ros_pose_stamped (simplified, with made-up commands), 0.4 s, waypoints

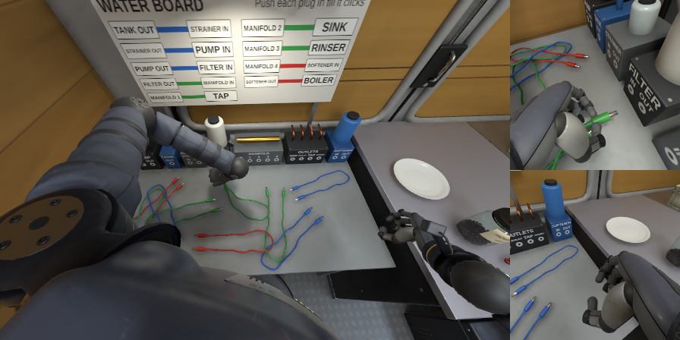R 419 -240 204, 18 47 -86, 93 -36 0, 14, tips 17 26 107, 17 67 107, 6 44 74, -10 40 66, -22 39 60. L 449 343 62, 45 11 -88, 47 -87 14, 3, tips 18 -33 107, 18 -58 109, 6 -45 63, -10 -43 56, -22 -42 51. Base. Head 25 54. Camera 116 31 702, 53 25 -81, 42 -91 0
right_pose: {position: {x: 0.4192, y: -0.2405, z: 0.2040}, orientation: {x: -0.796, y: -0.546, z: -0.215, w: 0.146}}
right_gripper: {position: 0.0140}
right_thumb: {thumb_x: 0.0170, thumb_y: 0.0263, thumb_z: 0.1068}
right_index: {index_x: 0.0174, index_y: 0.0672, index_z: 0.1075}
right_middle: {middle_x: 0.0062, middle_y: 0.0436, middle_z: 0.0743}
right_ring: {ring_x: -0.0097, ring_y: 0.0404, ring_z: 0.0662}
right_little: {little_x: -0.0215, little_y: 0.0391, little_z: 0.0599}
left_pose: {position: {x: 0.4485, y: 0.3431, z: 0.0622}, orientation: {x: 0.937, y: 0.255, z: 0.240, w: 0.008}}
left_gripper: {position: 0.0034}
left_thumb: {thumb_x: 0.0178, thumb_y: -0.0331, thumb_z: 0.1068}
left_index: {index_x: 0.0183, index_y: -0.0577, index_z: 0.1087}
left_middle: {middle_x: 0.0063, middle_y: -0.0453, middle_z: 0.0627}
left_ring: {ring_x: -0.0101, ring_y: -0.0427, ring_z: 0.0558}
left_little: {little_x: -0.0216, little_y: -0.0416, little_z: 0.0510}
base: {forward: 0.0000, left: 0.0000, turn_left: 0.000}
head: {pan: 0.434, tilt: 0.948}

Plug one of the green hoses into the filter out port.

right_pose: {position: {x: 0.4195, y: -0.2407, z: 0.2036}, orientation: {x: -0.796, y: -0.546, z: -0.215, w: 0.146}}
right_gripper: {position: 0.0139}
right_thumb: {thumb_x: 0.0173, thumb_y: 0.0264, thumb_z: 0.1065}
right_index: {index_x: 0.0172, index_y: 0.0669, index_z: 0.1076}
right_middle: {middle_x: 0.0062, middle_y: 0.0439, middle_z: 0.0746}
right_ring: {ring_x: -0.0105, ring_y: 0.0405, ring_z: 0.0662}
right_little: {little_x: -0.0208, little_y: 0.0391, little_z: 0.0598}
left_pose: {position: {x: 0.4811, y: 0.3581, z: 0.0412}, orientation: {x: 0.941, y: 0.244, z: 0.232, w: 0.016}}
left_gripper: {position: 0.0004}
left_thumb: {thumb_x: 0.0188, thumb_y: -0.0460, thumb_z: 0.0999}
left_index: {index_x: 0.0214, index_y: -0.0446, index_z: 0.1006}
left_middle: {middle_x: 0.0063, middle_y: -0.0445, middle_z: 0.0634}
left_ring: {ring_x: -0.0105, ring_y: -0.0425, ring_z: 0.0561}
left_little: {little_x: -0.0212, little_y: -0.0416, little_z: 0.0511}
head: {pan: 0.431, tilt: 0.947}
